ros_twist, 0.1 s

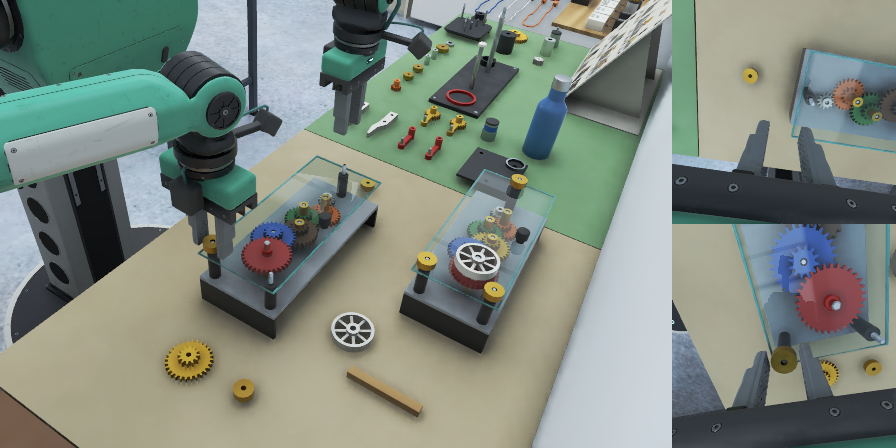R 469 -185 108, -1 0 -100, 100 -4 -1, 31. L 492 103 162, 0 0 -100, 0 -100 0, 30. Base. Camera 843 -570 605, -35 67 -65, 85 52 9

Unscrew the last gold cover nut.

right_twist: {linear: {x: 0.000, y: 0.000, z: 0.000}, angular: {x: 0.00, y: 0.00, z: 0.00}}
right_gripper: {position: 0.000}
left_twist: {linear: {x: 0.000, y: 0.000, z: 0.000}, angular: {x: 0.00, y: 0.00, z: 0.00}}
left_gripper: {position: 0.030}
cmd_vel: {linear: {x: 0.000, y: 0.000}, angular: {z: 0.00}}
